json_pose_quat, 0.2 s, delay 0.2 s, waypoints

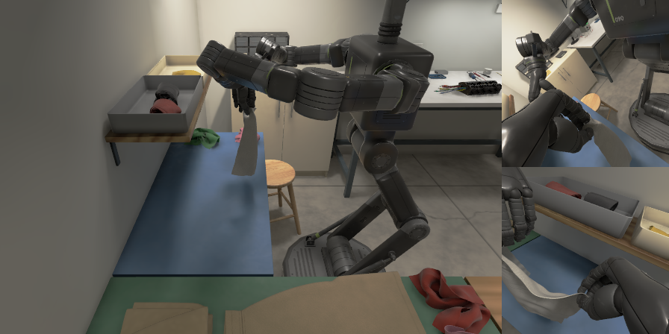R 448 -53 1107, -6 42 -90, 98 19 3, 0, tips 16 42 123, 21 55 125, 4 50 125, -13 48 122, -28 50 109. L 433 120 1153, -13 -5 -99, 44 89 -10, 0, tips 15 -43 123, 21 -55 126, 4 -54 125, -13 -49 122, -28 -51 109. Base. Camera 430 1033 1538, -1 -84 -55, -100 1 0
{"right": {"position": [0.448, -0.053, 1.107], "rotation": [0.160, -0.620, -0.754, -0.149], "gripper": 0.000, "thumb": [0.016, 0.042, 0.123], "index": [0.021, 0.055, 0.125], "middle": [0.004, 0.050, 0.125], "ring": [-0.013, 0.048, 0.122], "little": [-0.028, 0.050, 0.109]}, "left": {"position": [0.433, 0.120, 1.153], "rotation": [0.060, -0.231, -0.970, 0.038], "gripper": 0.000, "thumb": [0.015, -0.043, 0.123], "index": [0.021, -0.055, 0.126], "middle": [0.004, -0.054, 0.125], "ring": [-0.013, -0.049, 0.122], "little": [-0.028, -0.051, 0.109]}, "base": [0.000, 0.000, 0.000]}

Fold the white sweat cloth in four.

{"right": {"position": [0.448, -0.062, 1.122], "rotation": [0.101, -0.651, -0.742, -0.121], "thumb": [0.016, 0.052, 0.119], "index": [0.020, 0.049, 0.122], "middle": [0.004, 0.047, 0.123]}, "left": {"position": [0.434, 0.120, 1.147], "rotation": [0.060, -0.233, -0.970, 0.038], "thumb": [0.016, -0.053, 0.119], "index": [0.021, -0.046, 0.122], "middle": [0.004, -0.053, 0.124]}}
